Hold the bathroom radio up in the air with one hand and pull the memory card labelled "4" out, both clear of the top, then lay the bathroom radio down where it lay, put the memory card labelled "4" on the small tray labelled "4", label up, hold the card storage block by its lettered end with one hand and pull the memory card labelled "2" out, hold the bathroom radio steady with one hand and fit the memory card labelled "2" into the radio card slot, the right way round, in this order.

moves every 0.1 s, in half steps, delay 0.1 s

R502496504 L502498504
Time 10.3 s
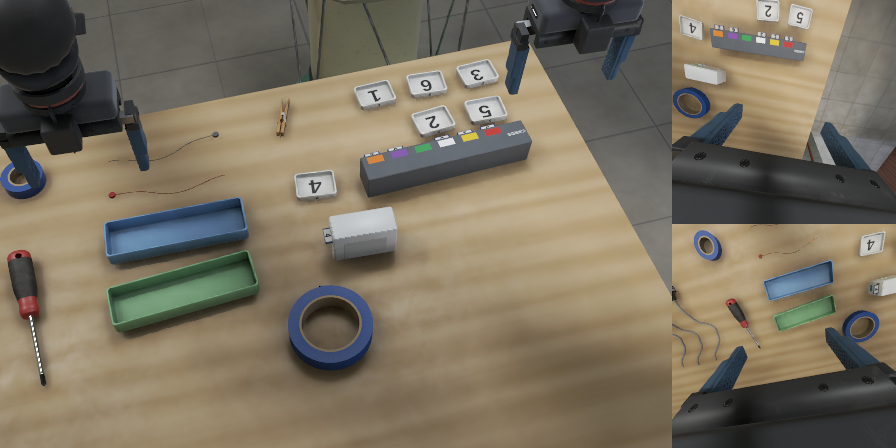C557 R428676384500600500598500519110e358648486 L564673415500600500598500519110e664635491

R504498505500502500500 L499500503501498502500
R511502504502508499500 L494504501502492504500
R521508506504516498500 L486514498503484505500
R531516509505522497500 L476522496506478508500
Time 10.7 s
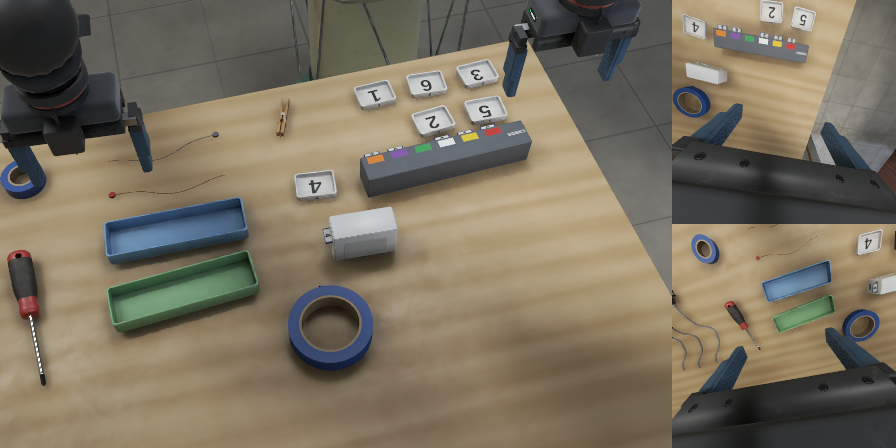C557 R429677384500600501599500515110e358648486 L562674415498600501597501523110e663636491

R540520509505528496500 L471530494507472510500
R545524509506534495500 L466534494508468512500
R546524511506536495500 L464534495507466514500
R546524513506536495500e517496480 L463534493507466514500e484522477
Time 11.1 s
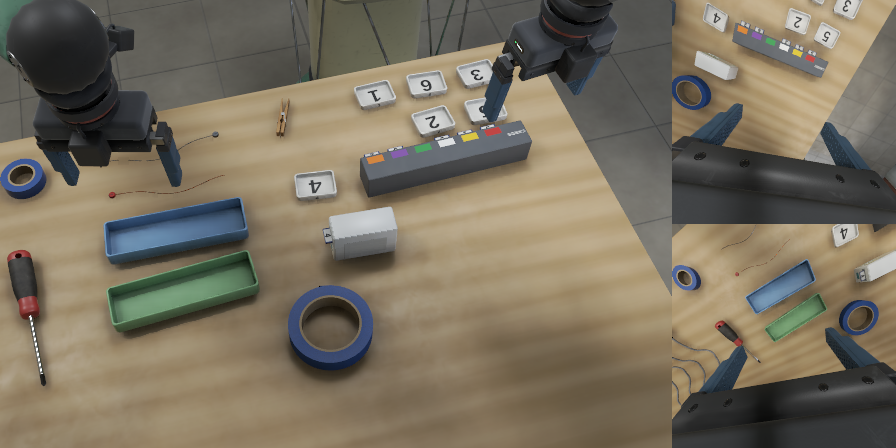C557 R437682385504600505600496492110e360649483 L555681413490599505590507544110e661639487

R546524513506534495500 L466534494509466514500
R546524513508534494500 L463532493509466514500
R546526511508534494500 L463534493509466514500
R547526510506536495460 L463536492508466512500
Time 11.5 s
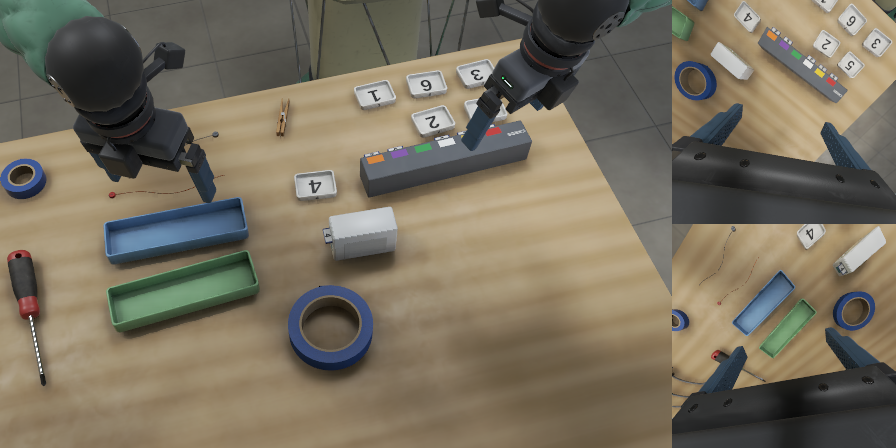C557 R447688388510599509594494467110e362648481 L548689411479597508575511565110e660643484

R547526510506536495460 L464534491508464512500
R546524511506534495460e517498480 L465532492507466514460
R546524511508536494460 L465534492507466514460
R547522510508536494460 L465534492509466514460e487524482
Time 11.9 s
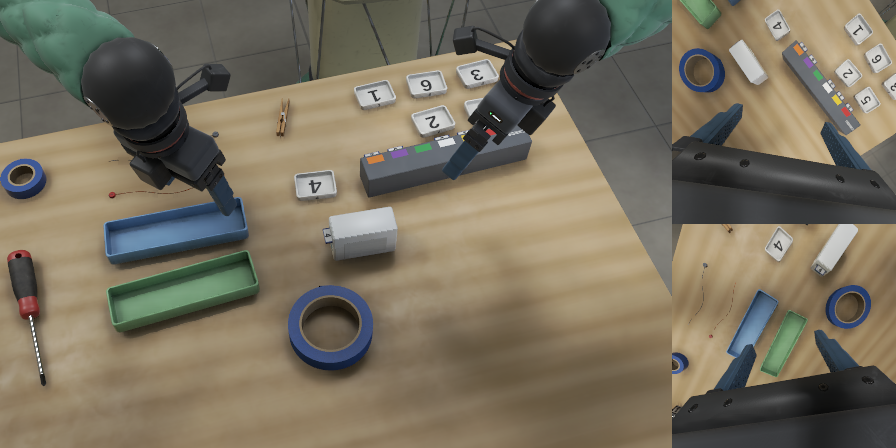C557 R457695389516598511582493443072e364649479 L539697408468594507554513583106e659648481

R547524510506534495462 L464532491509466514471
R547526510506534495500 L464532491507466514500
R545524509506534495500 L464534491506466513500
R546524509506536495500e517500480 L464534491508466512500
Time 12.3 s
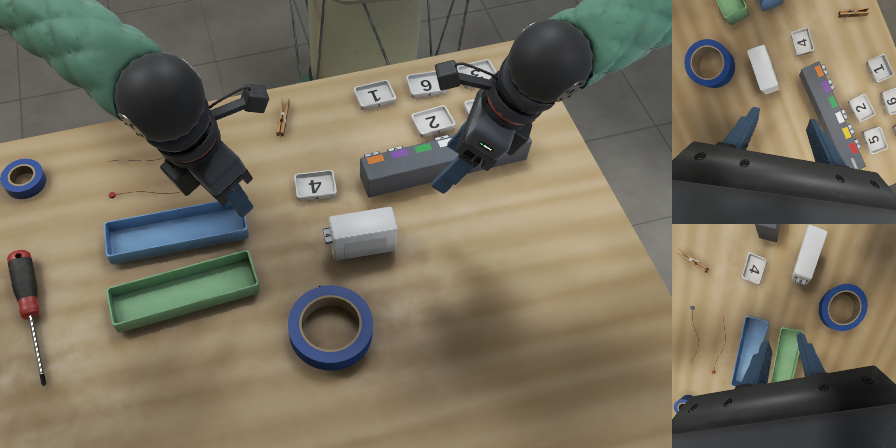C557 R466701391522597511564494423032e365649477 L532705406458591503531511595066e658652479

R547524510506536495500 L463532489509466514500
R546524511506534495500 L466532490507466514500
R545524509508534494500 L466534490506466513500
R542522508506532495500 L469530491508468512500e480514483
